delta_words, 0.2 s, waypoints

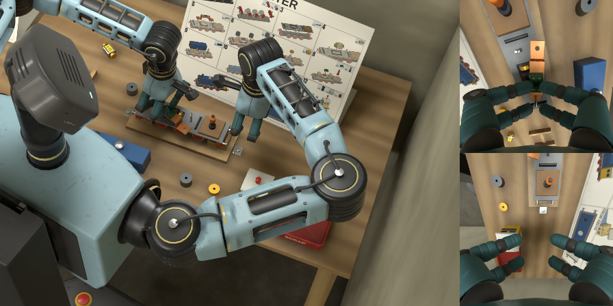R 120 1309 906, 0 100 1, 34 -1 94, 35, tips 19 -25 110, 19 25 110, -19 25 109, -19 -25 110. L -70 1379 994, 0 100 0, -59 0 -81, 8, tips 19 12 109, 19 -12 109, -19 -12 109, -19 12 109. Base. Camera 1459, 5 84 54, 100 -6 0

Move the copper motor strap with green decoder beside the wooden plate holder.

R right 0 open 1t500500501i500500501m500500501r500500500 L down 1 close 6t500496497i500506496m500506496r500494496 B500500500
